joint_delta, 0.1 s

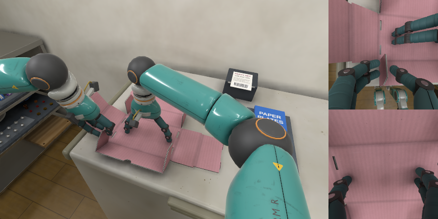R joints 112 31 -69 76 83 -92 -21, 556 21 797, 1 0 -100, 0 100 0, 126, tips 0 -73 145, 12 72 146, -12 71 147. L joints 95 67 -51 124 -100 90 -14, 482 134 849, 24 -14 -96, -4 -99 13, 18, tips 0 21 145, 12 -14 146, -12 -13 145. Torso joints 347. Base. Camera 193 -158 1269, 70 24 -68, 32 -95 0

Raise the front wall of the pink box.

R490498494498497507493486t500505502i500496502m500496502 L478522497598409486566502t500498501i500496500m500496501 B500500500
